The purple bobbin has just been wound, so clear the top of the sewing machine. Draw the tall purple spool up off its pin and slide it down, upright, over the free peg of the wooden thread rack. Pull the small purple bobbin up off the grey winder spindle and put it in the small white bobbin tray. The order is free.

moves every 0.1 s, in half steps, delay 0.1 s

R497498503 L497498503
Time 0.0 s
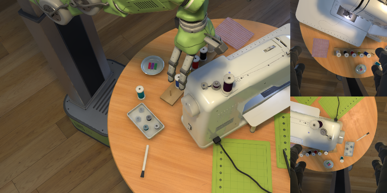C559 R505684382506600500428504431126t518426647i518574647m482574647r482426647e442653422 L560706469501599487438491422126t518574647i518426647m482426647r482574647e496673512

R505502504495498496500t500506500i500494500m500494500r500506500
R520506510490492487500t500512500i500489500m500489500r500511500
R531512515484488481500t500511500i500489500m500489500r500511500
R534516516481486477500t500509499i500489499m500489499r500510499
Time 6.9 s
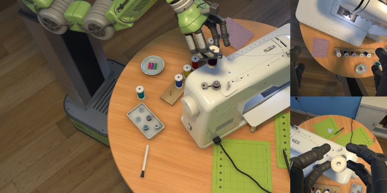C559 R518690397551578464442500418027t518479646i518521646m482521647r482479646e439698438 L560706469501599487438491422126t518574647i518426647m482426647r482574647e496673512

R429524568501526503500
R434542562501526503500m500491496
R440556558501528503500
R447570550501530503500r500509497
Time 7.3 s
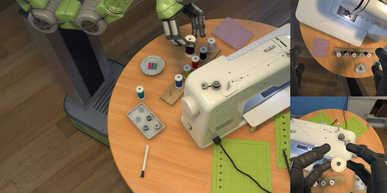C559 R504696411544578455428501431027t518479646i518521646m482521646r482478646e430705450 L560705469501599487438491422126t518574647i518426647m482426647r482574647e496673512

R455580542501530503500m500492497r500510497
R461586536501528503500r500510498
R468592530499528502500m500492498
R473596524499528502500
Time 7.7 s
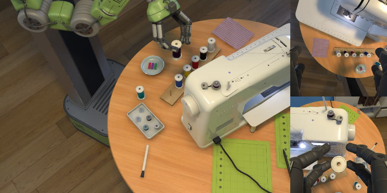C559 R494713419533579448415500447027t518479646i518521646m482521646r482479646e420717458 L560705469501599487438491422126t518574647i518426647m482426647r482574647e496673512

R477596519500528500500
R481596516502526501500m500491498
R484598513502524501500
R487598510500524500500
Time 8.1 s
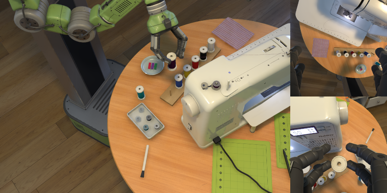C559 R490734423521579442406500465027t518479646i518521646m482522646r482479647e413728462 L560706469501599487438491422126t518574647i518426647m482426647r482574647e496673512

R488598508500522500500
R491596505500516500500
R494594504500510500500m500490498r500509497
R494578504
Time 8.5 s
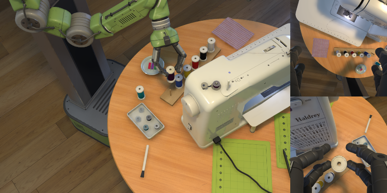C559 R488756424513578439402500479027t518479646i518521646m482522646r482479647e409736463 L560706469501599487438491422126t518574647i518426647m482426647r482574647e496673512

R495558502r500508497
R497534501
R497514501m500490497
hold
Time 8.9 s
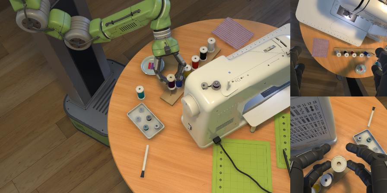C559 R488767425512578439402500480027t518479646i518521646m482521647r482479646e406740464 L560706469501599487438491422126t518574647i518426647m482426647r482574647e496673512

hold
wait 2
R498498499
R495504502
R488514508
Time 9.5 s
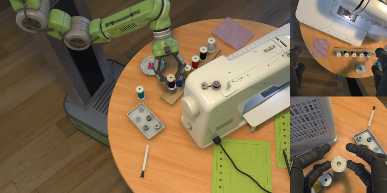C559 R488767425512578439402500480027t518479646i518521646m482521647r482479646e406740463 L560706469501599487438491422126t518574647i518426647m482426647r482574647e496673512

R485524509
R491528505
R495522502m500490496
R497510501
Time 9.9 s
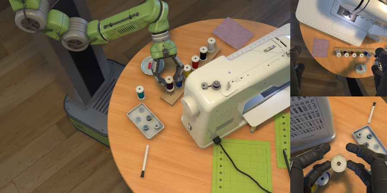C559 R486772426512578439402500480027t518479646i518521646m482521647r482479646e403742464 L560706469501599487438491422126t518574647i518426647m482426647r482574647e496673512

hold
Rm500491497
hold
hold
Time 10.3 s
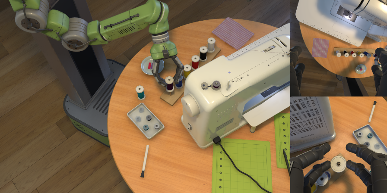C559 R486773426512578439402500480027t518479646i518521646m482521646r482478647e403742464 L560706469501599487438491422126t518574647i518426647m482426647r482574647e496673512

Rr500510497
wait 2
R497500501m500492498r500510498
R497502501
R497504501
R498506499r500510497
R498508499r500510497
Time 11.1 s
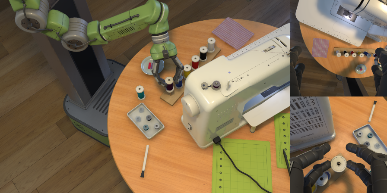C559 R486774426512579439402500480027t518479646i518521646m482521646r482479647e403742464 L560706469501599487438491422126t518574647i518426647m482426647r482574647e496673512

R498506499
hold
hold
hold
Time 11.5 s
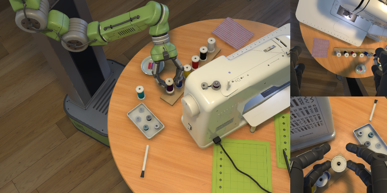C559 R486775426512579439402500480027t518479646i518521646m482521647r482479647e403743464 L560706469501599487438491422126t518574647i518426647m482426647r482574647e496673512

R497516501
R497532501
R497540501
R498538499
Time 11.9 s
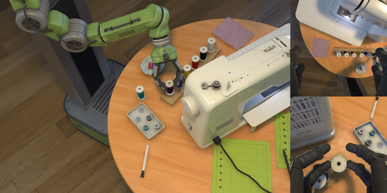C559 R486780426512579439402500480027t518479646i518521646m482521647r482479647e402744464 L560706469501599487438491422126t518574647i518426647m482426647r482574647e496673512

R497530501
R496520500t500497501i500504500m500495498r500506497
R497508501t500492500i500508500m500501498r500501497
Ri500508500m500502498r500499497
